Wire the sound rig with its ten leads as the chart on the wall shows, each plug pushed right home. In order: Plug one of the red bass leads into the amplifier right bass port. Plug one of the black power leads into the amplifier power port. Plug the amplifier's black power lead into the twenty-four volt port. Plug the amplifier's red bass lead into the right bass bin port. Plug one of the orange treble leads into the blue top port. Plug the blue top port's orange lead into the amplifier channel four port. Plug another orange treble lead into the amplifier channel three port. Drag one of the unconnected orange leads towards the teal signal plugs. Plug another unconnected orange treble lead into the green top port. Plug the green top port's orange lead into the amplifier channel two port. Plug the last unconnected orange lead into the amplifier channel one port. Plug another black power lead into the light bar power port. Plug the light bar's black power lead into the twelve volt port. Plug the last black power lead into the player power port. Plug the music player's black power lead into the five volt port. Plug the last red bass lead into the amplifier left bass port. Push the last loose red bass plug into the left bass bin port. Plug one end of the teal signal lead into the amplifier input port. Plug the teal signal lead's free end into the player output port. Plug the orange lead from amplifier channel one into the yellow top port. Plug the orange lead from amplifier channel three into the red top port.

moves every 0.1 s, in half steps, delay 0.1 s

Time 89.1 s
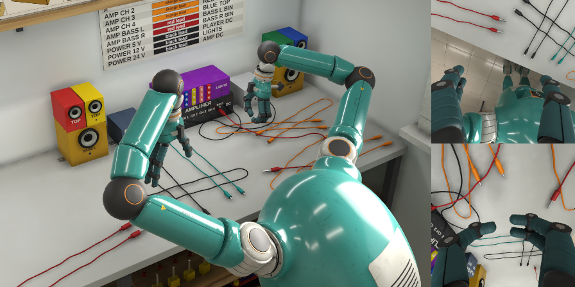C534 R535779702484598492546500411020t500481630i512518630m488518630e616742699 L475743586500600500558500581126t500575645i512426647m488426647e455718522

hold
B499500500
B491497500
B477493499
B463489498
B453487497
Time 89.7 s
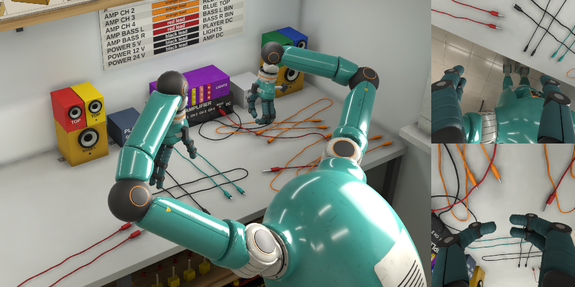C534 R540780700485599492546500411020t500481630i512518630m488518630e621742698 L480743585501600500558500581126t500575645i512426647m488426647e460718521

B450486497
B454487498
B464489499
B479493499
hold
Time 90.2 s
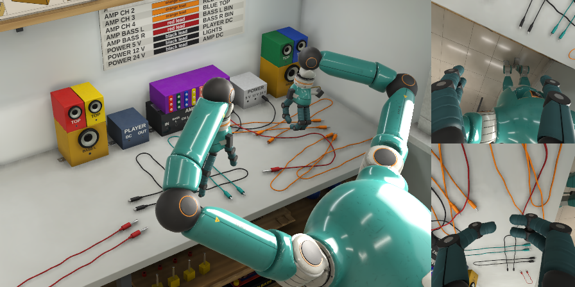C534 R566779691484598492545500411020t500481630i512518630m488518630e646742689 L505742576500600500559500581126t500575645i512426647m488426647e483718513

hold
hold
hold
hold
hold
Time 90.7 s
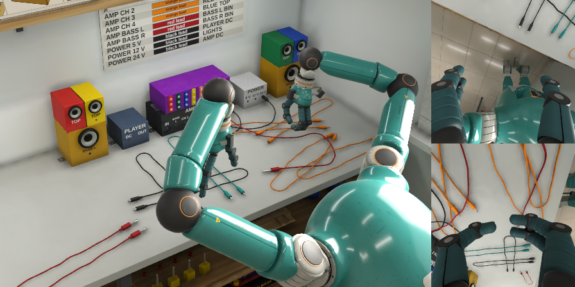C534 R566779692484598492545500411020t500481630i512518630m488518630e647742688 L505743577500600500559500581126t500575645i512426647m488426647e484718513

hold
hold
hold
R491508479500506500500
R480518457500512500500
R470526439500516500500
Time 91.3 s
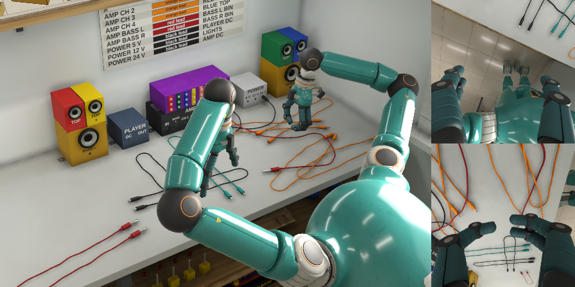C534 R565780690484598492543500410020t500481630i512518630m488518630e647742688 L505743577500600500559500581126t500575645i512426647m488426647e485718513

R466530430500518500500
R467528433500516500500
R474522444498514500500
R484516463498510500500
R491510477498506500500
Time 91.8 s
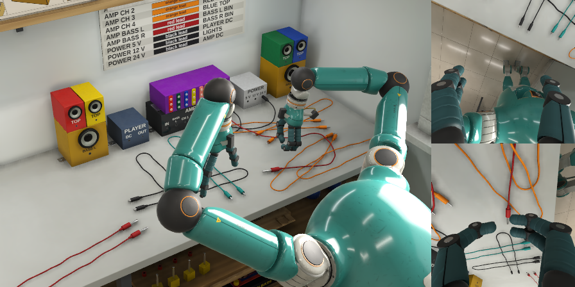C534 R557788672483598495529500404020t500481630i512518630m488518630e639741691 L505743577500600500559500581126t500575645i512426647m488426647e485718513

R496504491
R500500498500500500500
R500500500
hold
R498504498
R485526495
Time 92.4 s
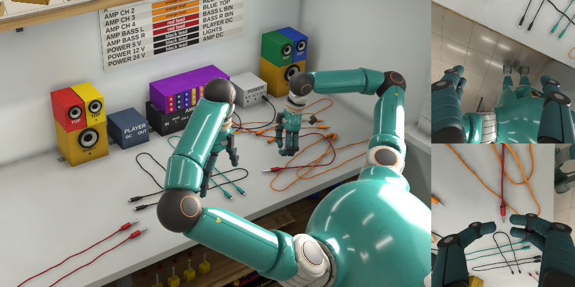C534 R556788670483598495527500404020t500481630i512518630m488518630e638741691 L505743577500600500559500581126t500575645i512426647m488426647e485718513

R470552492
R461564492e461504509
R463562492e461508509
R478550494500500500500e475512507
R494542499
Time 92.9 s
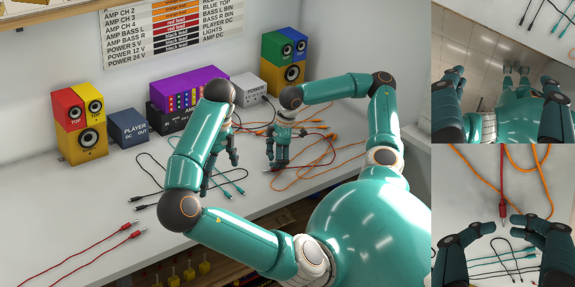C534 R548803668484599495527500404020t500481630i512518630m488518630e629744694 L505743577500600500559500581126t500575645i512426647m488426647e485718513

R500526500
R502512500
R507504503
R513500505
R517500504
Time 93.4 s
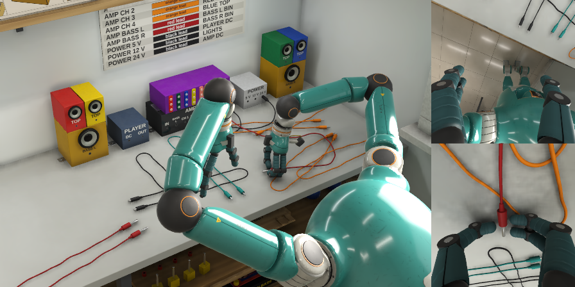C534 R549807668484599495527500404020t500481630i512518630m488518630e631745694 L505743576500600500559500581126t500575645i512426647m488426647e485718513

R517502504
R517500504
R517500504
R517500504
R515502505i500501501
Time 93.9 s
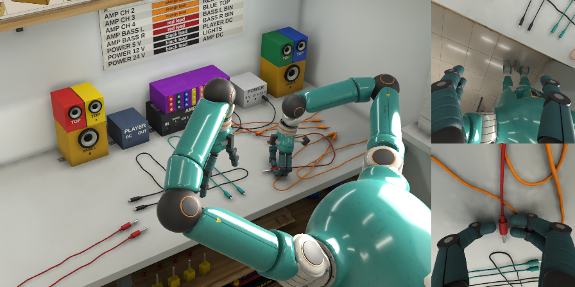C534 R553807669483599495527500404020t500481630i512518630m488518630e635745693 L505743577500600500559500581126t500575645i512426647m488426647e485718513

R507502503
R496504499
hold
hold
hold
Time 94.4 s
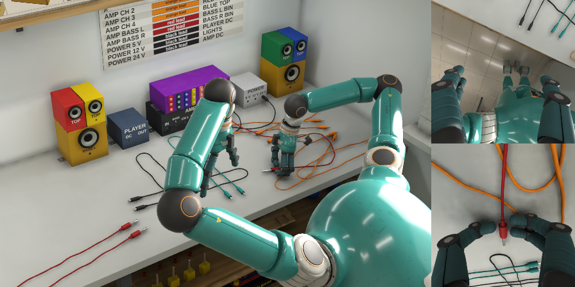C534 R554808670484599495527500404020t500481630i512517630m488518630e636745693 L505743577500600500559500581126t500575645i512426647m488426647e485718513

hold
Ri500502502
hold
Rt500505500i500496501m500495500
R496502499
R494502499t500505500i500496501
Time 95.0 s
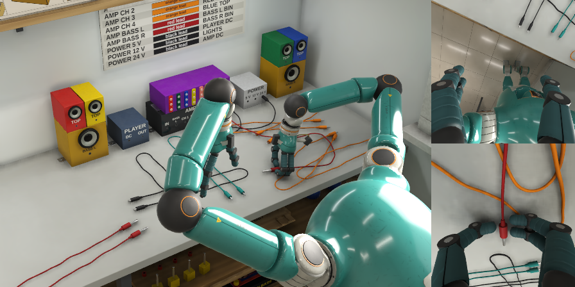C534 R554808670484599495527499404016t500483630i512516630m488516630e636745693 L505743576500600500559500581126t500575645i512426647m488426647e485718513

Rt500504500i500496501m500495500
Ri500496501m500495500
Rt500498500i500496501m500501500
Ri500495501m500501500
R498502502t500505497i500497499m500496498
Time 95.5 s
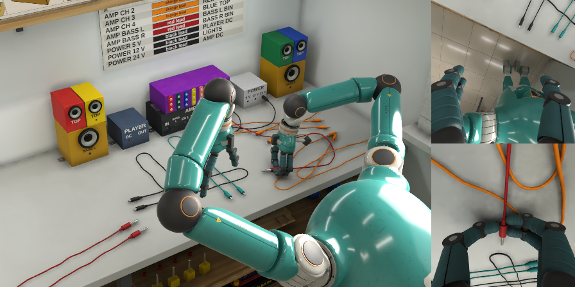C534 R554807669484599495527500404009t500486630i512512630m488512631e635745693 L505743576500600500559500581126t500575645i512426647m488426647e485718513

Rt500511494i500494496m500491496
Rt500515491i500491494m500487494
Rm500488494
Rt500513492
hold
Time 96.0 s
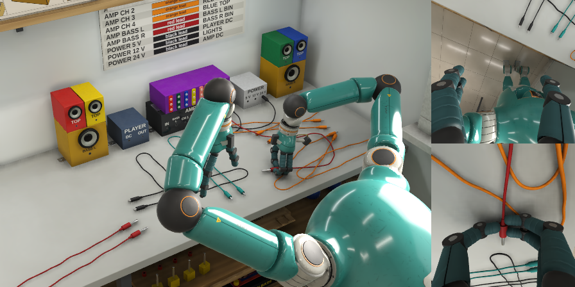C534 R553808670484599495527500404005t500488629i512510630m488511630e635745693 L505743577500600500559500581126t500575645i512426647m488426647e485718513

Rt500510494i500493496m500490495
Rt500509495i500494497m500491496
R500490500
R500466500
R500440498
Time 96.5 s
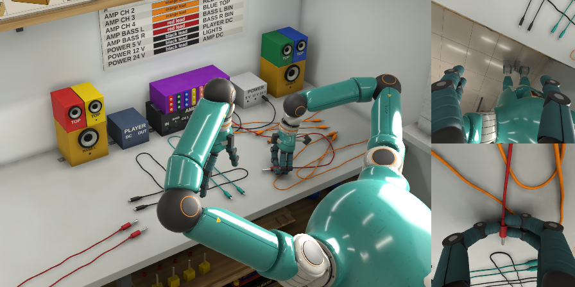C534 R553804670484599495527500404005t500488629i512510630m488511631e636745693 L505743577500600500559500581126t500575645i512426647m488426647e485718513

R500420500
R500416500
R500424500
R500444500t500510494i500493496m500490495
R500464500t500511494i500492496
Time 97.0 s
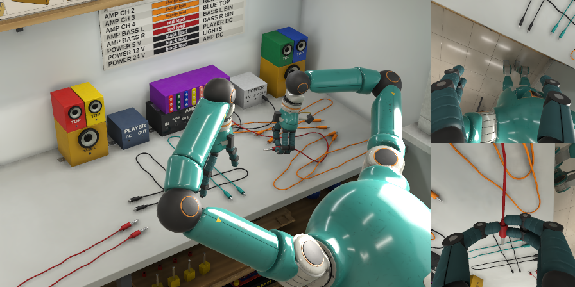C534 R553784670483598495527500404005t500488629i512510630m488511631e635741692 L505743577500600500559500581126t500575645i512426647m488426647e485718513

R500482500502500500500
R500492500
hold
hold
B501500501
B508497508
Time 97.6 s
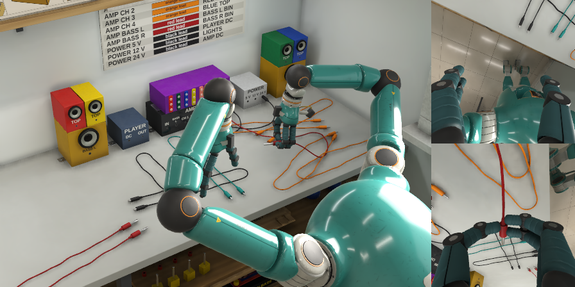C534 R553782670484599496527500404005t500488629i512510630m488511631e634740692 L505743577500600500559500581126t500575645i512426647m488426647e485718513

B521491523
B535486538
B544483547
B545483547
B537486539
